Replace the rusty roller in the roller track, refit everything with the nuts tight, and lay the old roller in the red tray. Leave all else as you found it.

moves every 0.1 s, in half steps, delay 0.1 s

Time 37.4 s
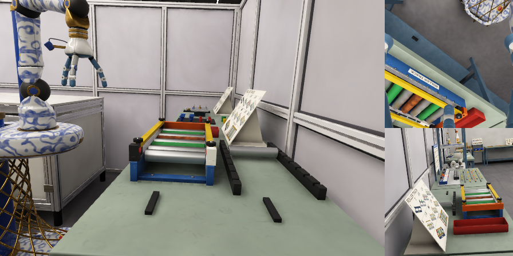C511 R401501461500600500487500599142t500418647i571541647m429541647e332428503

hold
B502499499
B507496498
B513492496
B519488493
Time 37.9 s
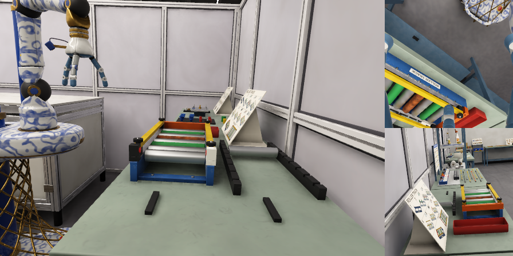C511 R403501460500600500488500599142t500418647i571541647m429541647e334428502

B525484490
B530481489
B535478488
B539475485
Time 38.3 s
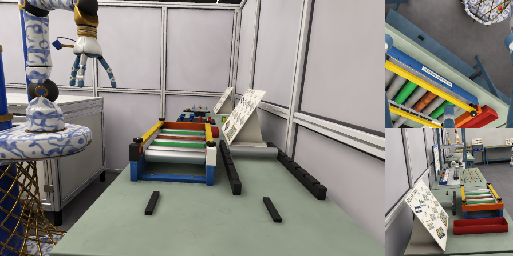C511 R414501451500600500491500600142t500418647i571541647m429541647e345428497

B542473484
B544472484
B547471483
B547471483
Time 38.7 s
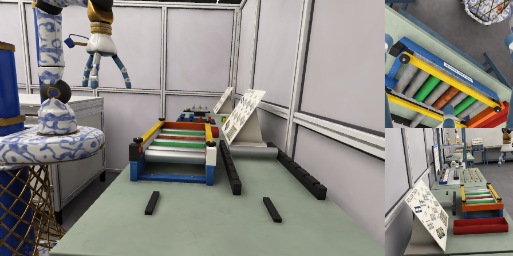C511 R431501437500600500496500600142t500418647i571541647m429541647e364428486

B546471483
B545471484
B543473485
B540475485
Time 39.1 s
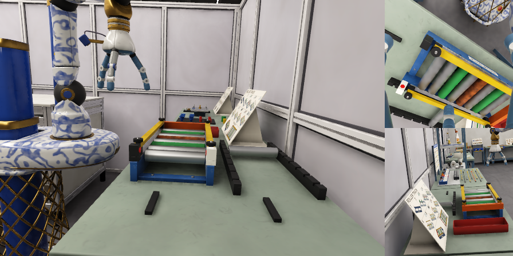C511 R449501421500600500501500600142t500418647i571541647m429541647e385428473

B535478487
B530481489
B525484491
B519488493
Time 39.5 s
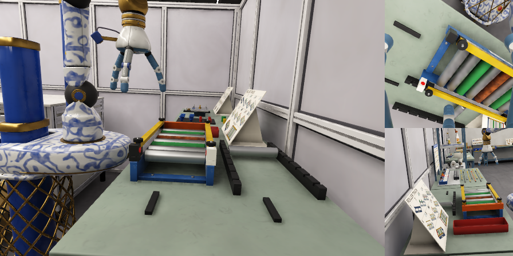C511 R462502409500600501505499600142t500418647i571541647m429541647e400428463

B513492495
B506497498
hold
hold
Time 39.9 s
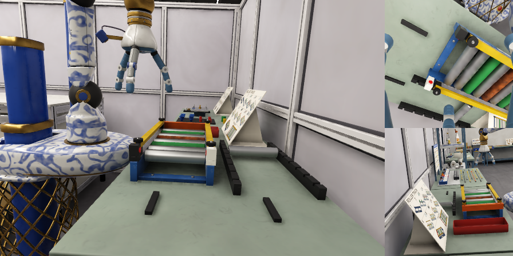C511 R466501405500600501506500600142t500418647i571541647m429541647e406428459

hold
hold
R500492500e500494500
R500478500e500478500
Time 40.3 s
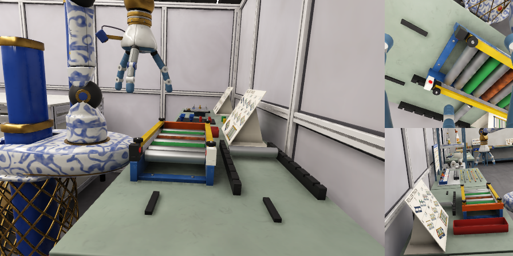C511 R466501405500600500506500600142t500418647i571541647m429541647e406428459

R500464500e500464500
R500454500e500458500
R500454500e500458500
R500462500e500458500
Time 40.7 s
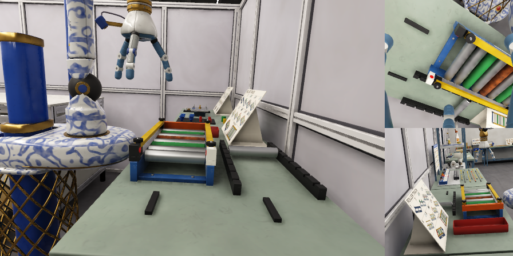C511 R466492405500600500506500600142t500418647i571541647m429541647e406422459

R500476500e502468501
hold
hold
hold
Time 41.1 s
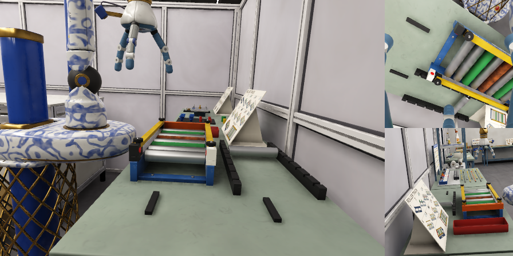C511 R466488405500600500506500600142t500418647i571541647m429541647e406415459

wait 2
R502500501
R508504507
R520510519497498501500
R537516532496496500500
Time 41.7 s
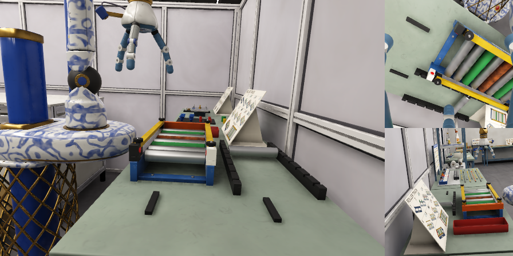C511 R466489406500600500506500600142t500418647i571541647m429541647e406415459

R552524547496494500500
R560534561496492500500
R563542573496490499500
R561550583498490499500e530502510
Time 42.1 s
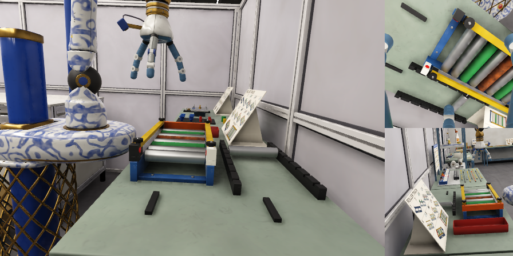C511 R477494415499600497501503600142t500418647i571541647m429541647e411415461

R557554588501492498500e530504506
R552558594503492499500e529506503
R542554594504492500500e527506502
R527544582507492499500e520502499
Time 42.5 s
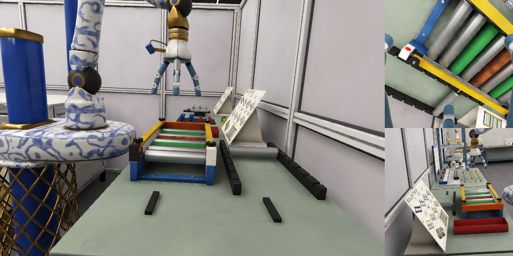C511 R490506434499600495495504600142t500418647i571541647m429541647e418416463

R519538570508494497500e516502498
R512526550505496498500e511502500
R505514530e504502500
R503506514
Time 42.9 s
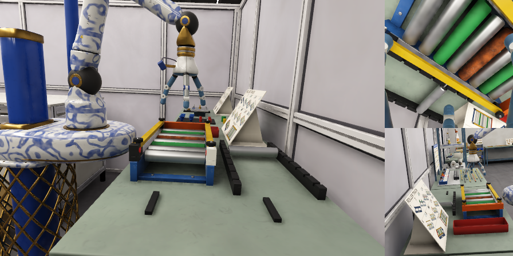C511 R494514449499600499490501600142t500418647i571541647m429541647e422417463

R501500503503500499500
hold
hold
R495502513500520500500t500502500i499499500m501499500
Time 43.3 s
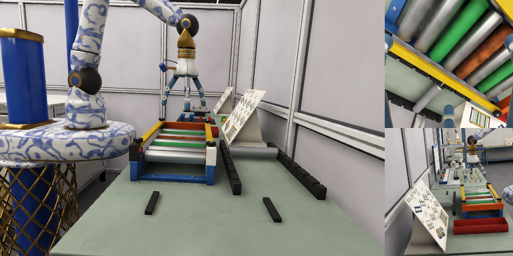C511 R495515451500600500490500599142t500418647i571541647m429541647e422417463

R489506528500540500500t500507500i494497500m506497500
R483506543500558500500t500512500i490494500m510494500
R480506550500570500500t500511500i490495500m510495500
R478508556500578500500t500509500i491495500m509495500
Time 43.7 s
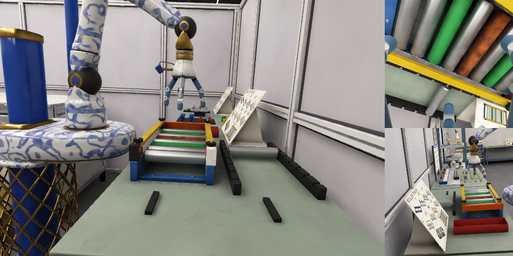C511 R493516457500600500517500599134t500425647i565538647m435538647e420417464

R479510558502580501500t500506500i491495500m509495500
R479510556502580501500t500505500i491494500m509494500
R478508556502580501500t500505500i491494500m509494500
R477508557500580500500t500506500i491495500m509494500
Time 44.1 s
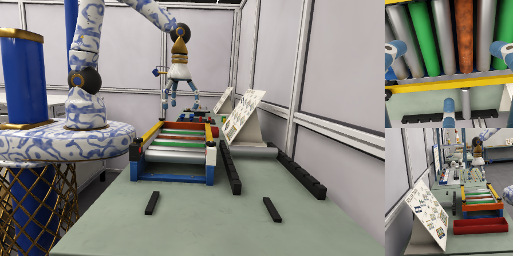C511 R488518469500600500570500571110t500435647i554531647m446531647e417416466

R479510558500580500500t500507500i490495500m509495500
R479510558503580499500t500508500i490495500m510495500
R479508556503580499500t500508500i490494500m510495500
R477508557502582501500t500508500i490494500m510494500
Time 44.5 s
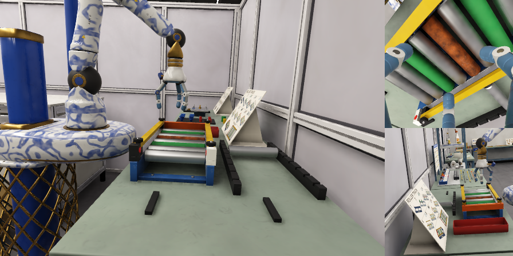C511 R483520482500600499598500518089t500443647i543525647m457525647e415416468

R477508557502580501500t500508500i490494500m510494500
R479508558502582501500t500508500i489494500m511494500
R479508556502580501500t500511500i490494500m511494500
R479510558502582501500t500512500i495497500m505497500
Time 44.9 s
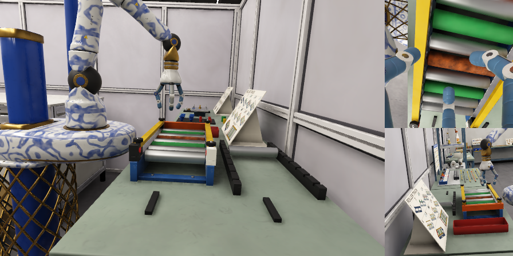C511 R478522495500600499590500457065t500453647i532518647m468518647e415416470

R477510557502580501500t500513499i496497499m504497499
R477508557500580500500t500512499
R479508558500582500500t500504499i492496498m507496498
R479510558503582499500t500501500i499500500m501500500
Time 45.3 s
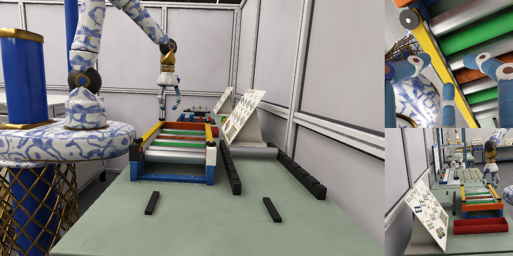C511 R474524508500600499549499413045t500467646i525514647m475514647e417416472

R477510557503582499500t500501500i499500500m501500500
R478514556502578501500t500508498i494496497m507496497
R482522551502570501500t500501500i502501500m499501500
R486534535502552501500t500501500i498499500m502499500
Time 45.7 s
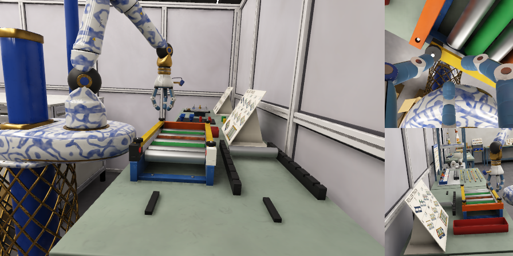C511 R469527520500600500490500401038t500471646i522513646m478513646e420417476

R490540520502532501500t500499501i505503502m495503502
R496526509500514500500
hold
R500500500
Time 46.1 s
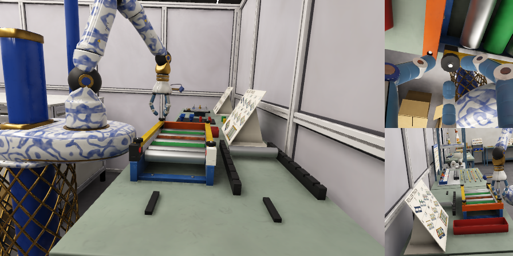C511 R467534526499600500463499407038t500472646i523513646m477513646e425419480

hold
R501502498
R498512495
R497522492
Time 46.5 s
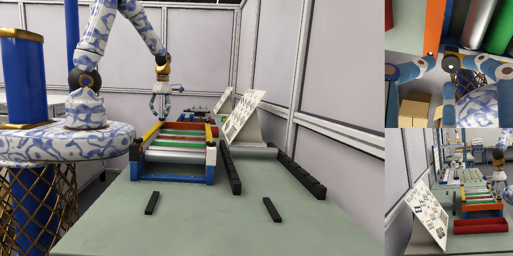C511 R467534526500600500463500407040t500472646i524514646m476514646e425419480

R498524495
R499518497
R500510500
R500502500
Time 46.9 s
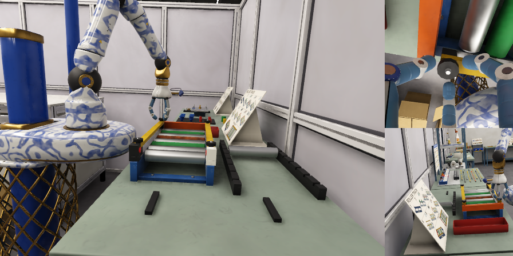C511 R466539525500600500463500407040t500472646i524514646m476514646e427420481

hold
hold
Rt500502500i498499500m502499500
Rt500504500i496498500m504497500
R500500500500498500500
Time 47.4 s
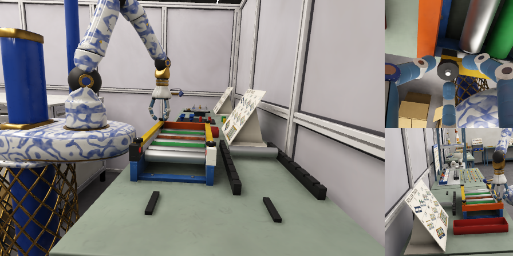C511 R466539525500600500463500407038t500473646i524514647m476514647e427420482

Rt500504500i496497500m504497500
R500500500500498500500t500502500i498499500m501499500
R500500500500490500500t500504499i495497498m506497498
R500500500500448500500t500501500i498499500m502499500
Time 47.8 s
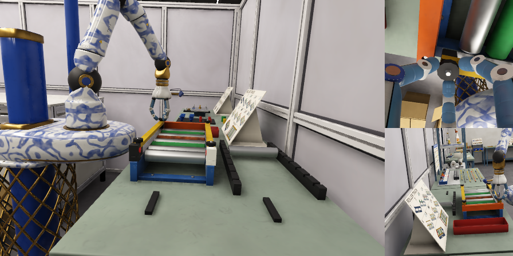C511 R466539525500600500466500406029t500477646i520511646m480511647e427420482

R500498500500406500500t500503499i495497498m505497498
R501498498500388500500t500508497i490493495m510495495
R501500498500384500500t500514494i483490491m518491491
R500500500500382500500t500515493i483489490m519492490
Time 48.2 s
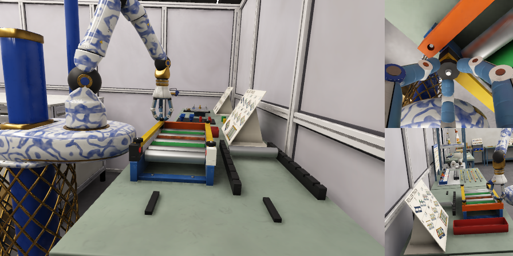C511 R466539525500600499534499406024t500479646i517510645m482508645e429420480

R500498500502384501500
R500498500502382501500
R500498500500384500500t500513494i484488490e515502484
R500498500501382498500
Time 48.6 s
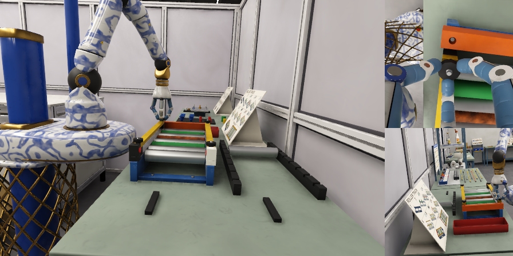C511 R466539525500600500595500468022t500480645i516511645m483508645e431420478

R500498500500382500500
R500498500500384500500
R500498500500384500500
R498498499500384500500
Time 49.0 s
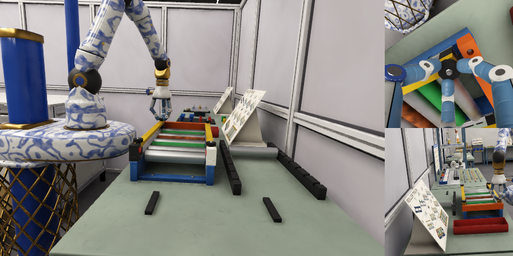C511 R467539525500600500584500554022t500480645i517510645m483508645e434421475

R498498499500382500500e522508477
R498498499500382500500i484487490m519494490
R498498499501384498500
R498498499501384498500
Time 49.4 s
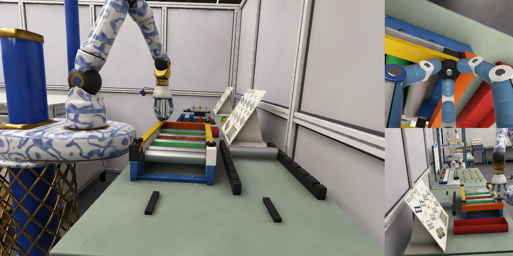C511 R467539525500600500511500599022t500481645i517510645m483508645e439423470

R498496499498382499500e537516467
R499496497498382499500
R499498497500384500500
R499496497500384500500
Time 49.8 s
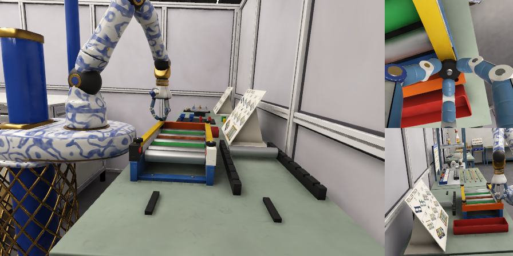C511 R467539525500600500429500570023t500481645i517510645m484509645e446426464

R499496497500386500500
R499496497501384498500
R499496497501384498500
R499496497499384497500
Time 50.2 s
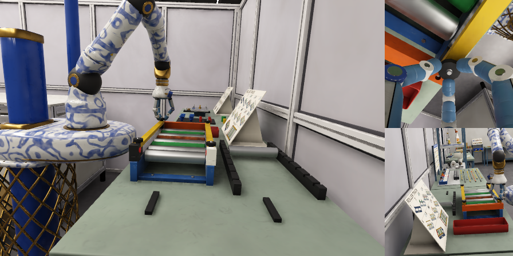C511 R466539525500600501401500490023t500481645i517510645m484509645e455433457

R501496496498390499500e544548470
R501496496500432500500t500512494m518494491
hold
hold
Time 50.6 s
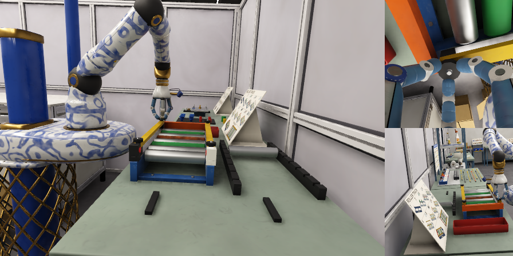C511 R466539525500600500426500433023t500480645i517510645m483509645e464442451

R501496498500500500500i484488491
hold
Rt500509496i488491494m514495494
Rt500503499i496497498m505498498
R501496496498504499500t500499500i501500500m499500500
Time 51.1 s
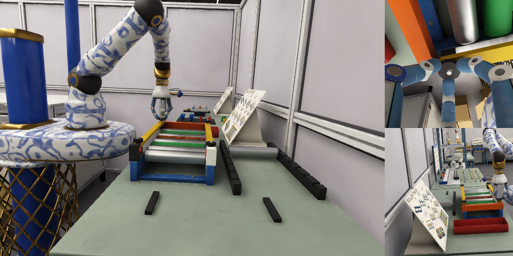C511 R466539525500600501427500432023t500480645i517510646m483509646e464442451

Rt500499500i501500500m499501500
R501498498500512500500t500499499i502501499m499501499
R501500498500552500500t500498499i502501499m499501499
R498500499499594502500t500496500i504502500m498502499
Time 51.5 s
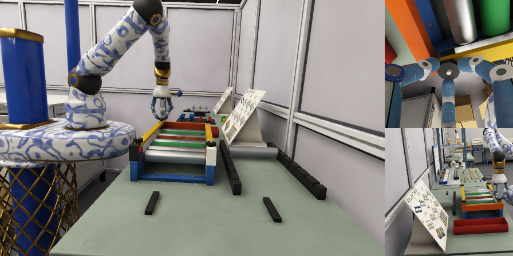C511 R467539525500600500420500440028t500478646i518511645m480511646e463441451

R497500501499612502500
R500500500500616500500m497502500
R500500500500616500500t500498501i502502501m497502501
R500500500502614501500i502501501
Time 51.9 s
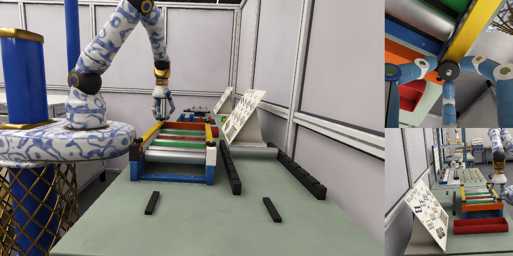C511 R466539525500600500402500520034t500474646i522512646m478512646e454432457

R500498500502616501500t500498501i502501501e462472530
R500498500499616502500
R500500500499614502500t500499500
R500500500500614500500
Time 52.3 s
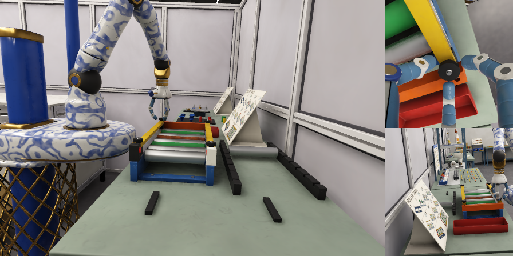C511 R466539525500600500453500588038t500473647i524513647m477513646e445426465

R498500499500616500500
R500500500500616500500
R500498500501616503500
R501498498502614501500
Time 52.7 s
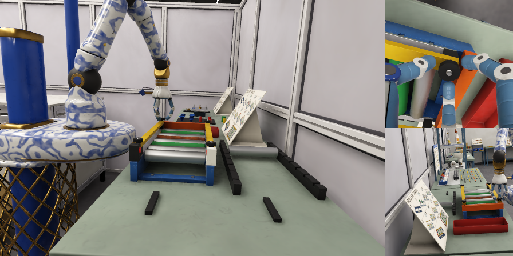C511 R466539525500600500539500592039t500472647i524513647m477513646e438422471

R501500498500614500500
R500500500499614502500
R500500500500614500500e489500511
R500500500500616500500
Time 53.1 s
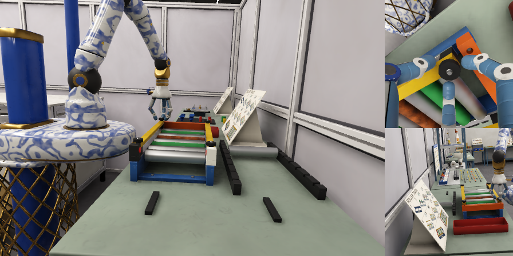C511 R466539525500600500596500528039t500472647i524513647m477514646e433421476

R500498500500614500500
R500498500500616500500
R500500500500616500500
R500500500500614500500
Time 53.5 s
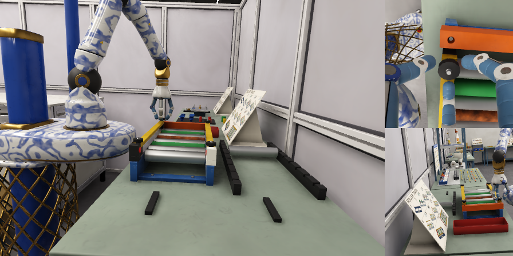C511 R466539525500600500582500443039t500472647i524513647m477514646e430420478

R500500500500616500500
R500500500500616500500
R500500500500616500500
R500498500500606500500
